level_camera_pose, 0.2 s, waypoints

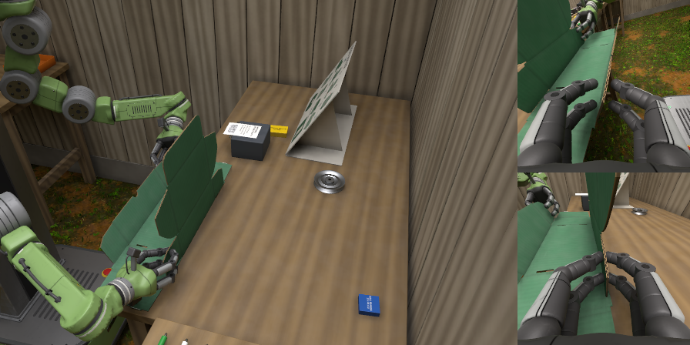R -216 812 702, 46 30 83, 88 -7 -46, 0, tips 18 -6 146, 18 7 145, -18 8 146, -18 -5 145. L -279 816 1064, -2 38 -92, -95 27 13, 17, tips 19 17 145, 18 -16 146, -18 -18 146, -18 15 146. Base. Camera 1640, 0 61 79, 100 0 0
R446703425546530583588493454000t500500500i500500500m500500500r500500500 L430704516498538408405527513017t500500500i500500500m500500500r500500500 B500500500

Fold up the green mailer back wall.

R446704425546531583588493453000t500520489i500473485m500469479r500535474 L430704516498538408405527513021t500501501i500498500m500498500r500503501
